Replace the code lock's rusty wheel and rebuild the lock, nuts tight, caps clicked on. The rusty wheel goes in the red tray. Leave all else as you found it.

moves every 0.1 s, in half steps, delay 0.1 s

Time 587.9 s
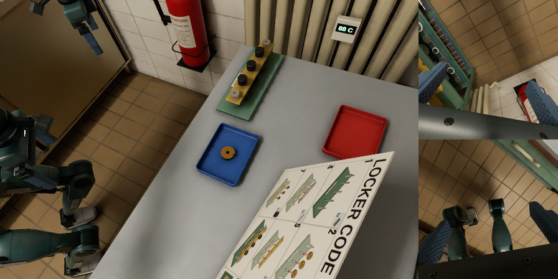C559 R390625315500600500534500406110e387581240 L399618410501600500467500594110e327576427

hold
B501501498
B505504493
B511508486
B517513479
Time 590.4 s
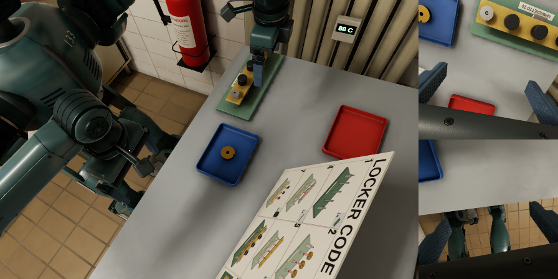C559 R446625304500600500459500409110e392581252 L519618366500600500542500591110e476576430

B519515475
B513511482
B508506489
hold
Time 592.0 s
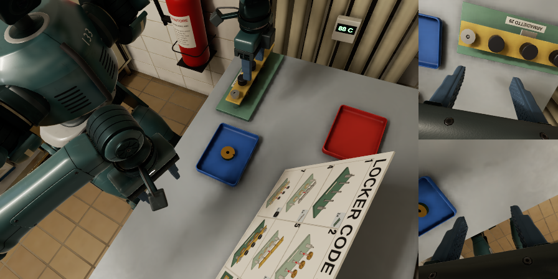C559 R458628297499600500426500433057e396581255 L509629378501600500548500588059e489580448

R531510489500536500500 L474542528
R529512488500534500500 L491534510
R529514488498534499500 L499520502
R528512490499536497500
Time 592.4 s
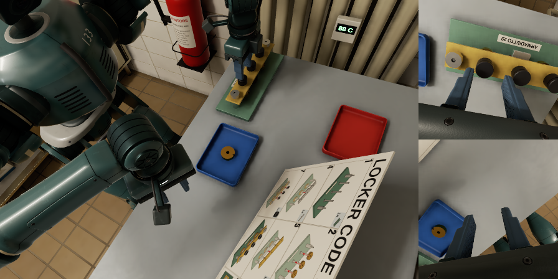C559 R464630295499600500411499455038e400582256 L504637383500600500547500588040e487584456

R526512490501536498500 L500500500
R526516490500534500500
R521518492500530500500
R517516493500526500500e507500504
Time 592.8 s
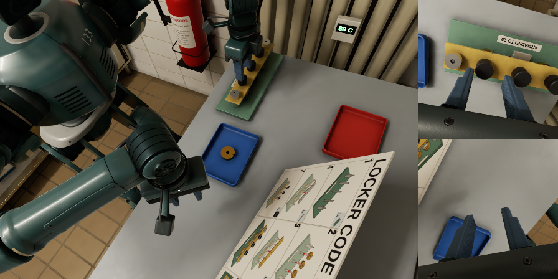C559 R470633293499600500402499480038e403583258 L505637383500600500547500588040e487585456

R510512495500518500500e503496503
R504508499501512498500
R502506501
R500502500500502500500
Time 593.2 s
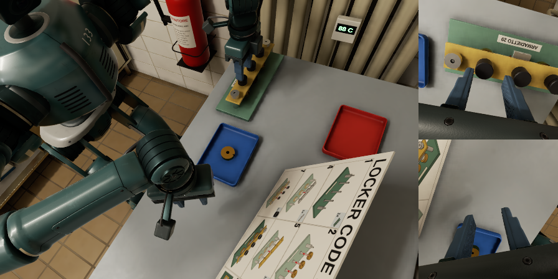C559 R472636292500600500400500492038e404583259 L505637383500600500548500588040e487585456

hold
hold
L501500498
L499500491500502500500 B500500503
L497500482500504500500 B501501508
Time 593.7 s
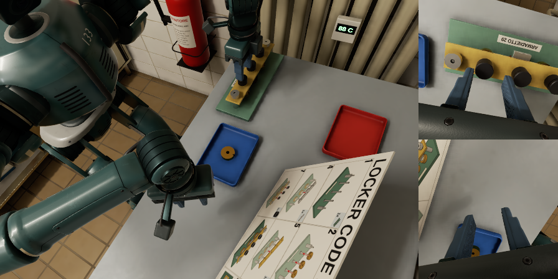C559 R472636292500600500400500493038e404583259 L505637383500600500548500588040e487585456

L495500475500506500500 B501503513
L497500476500506500500 B502503514
L497500482 B501503511
L497500489
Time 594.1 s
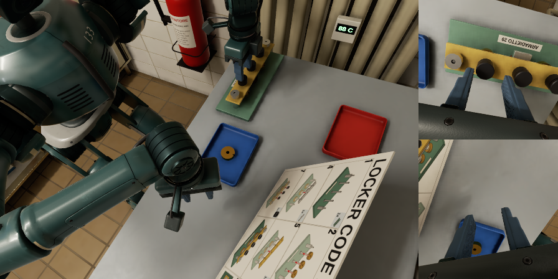C559 R476636296500600500401500489038e410583260 L505637383500600500548500588040e487584456

hold
hold
hold
hold
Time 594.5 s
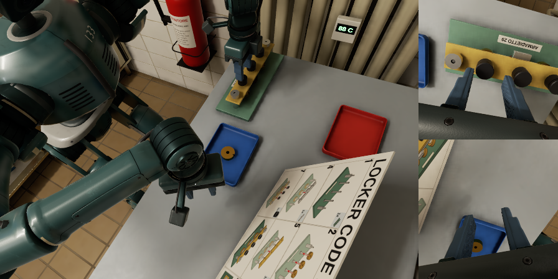C559 R477636297500600500401500489038e410583261 L504637383500600500548500588040e487584456

R499498497500506500500 L498486499
R497498495500516500500 L495476496
R496498492500524500500 L496478494
R496496492500530500500 L495490496500502500500
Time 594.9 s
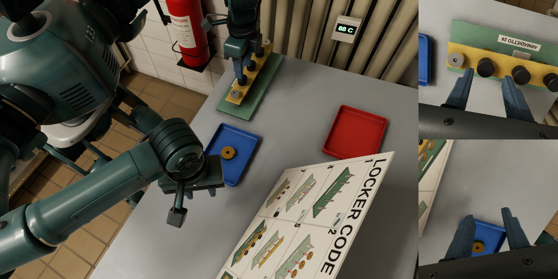C559 R476636296500600500400500496038e410582260 L504634382500600500548500588040e487582455

R497496491500534500500 L498506499
R495496490500536500500 L498514499
R495496488500536500500 L500512500
R495496488500536500500
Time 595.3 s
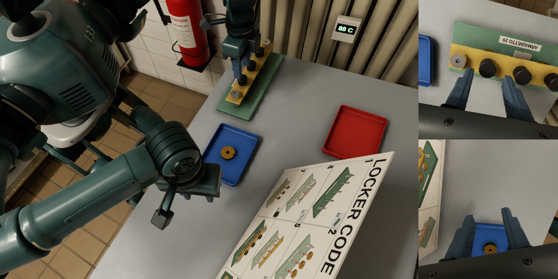C559 R475635294500600500402500519038e408582260 L503635382500600500548500588040e487583455

R495498490500536500500
R497498491500536500500
R497500489500536500500
R495500488500536500500
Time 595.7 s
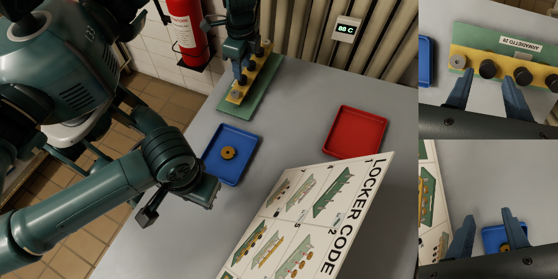C559 R475634292500600500410500544038e407581259 L503636382500600500548500588040e487583455

R495502490500534500500
R495502490500534500500e492494498
R496504492500530500500e496490501
R497506495500526500500
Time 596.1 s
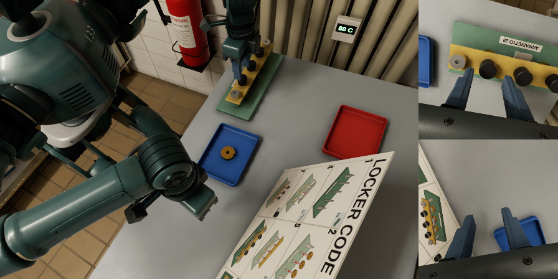C559 R474635290500600500425500567038e405581258 L503636382500600500548500588040e487583455

R499506497500518500500
R501504498500512500500
R500502500
hold
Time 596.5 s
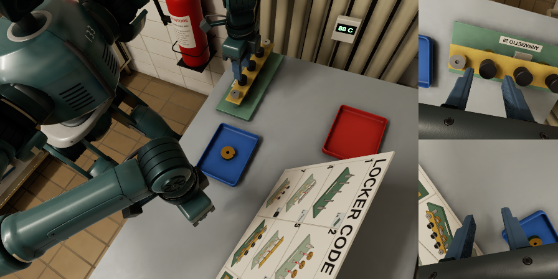C559 R473636289500600500436500577038e404580258 L503636382500600500548500588040e487583455

hold
hold
L500520500
L498540499
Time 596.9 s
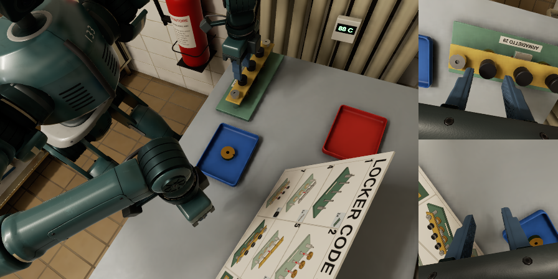C559 R473636289500600500436500577038e404580258 L503636382500600500548500588040e487583455

L500546500
L500536500
L500520500
hold
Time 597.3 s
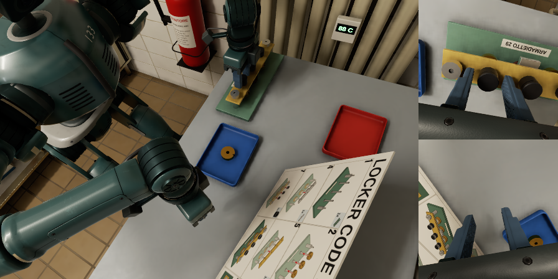C559 R473636289500600500436500577038e404580258 L503645382500600500548500587040e488586455

hold
hold
L500500500500498500460
hold
hold
